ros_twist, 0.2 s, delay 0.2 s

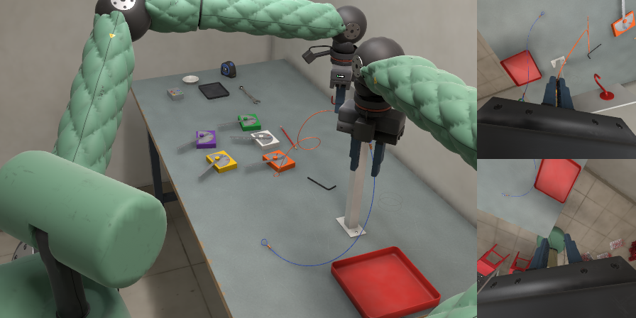R 643 82 442, 0 0 -100, 47 -88 0, 30. L 833 377 390, 0 0 -100, 73 69 0, 5. Camera -6 -544 1010, 43 73 -53, 86 -52 -1

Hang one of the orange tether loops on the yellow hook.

right_twist: {linear: {x: 0.000, y: 0.000, z: 0.000}, angular: {x: 0.00, y: 0.00, z: 0.00}}
right_gripper: {position: 0.030}
left_twist: {linear: {x: 0.003, y: 0.005, z: -0.019}, angular: {x: 0.00, y: 0.00, z: 0.00}}
left_gripper: {position: 0.000}
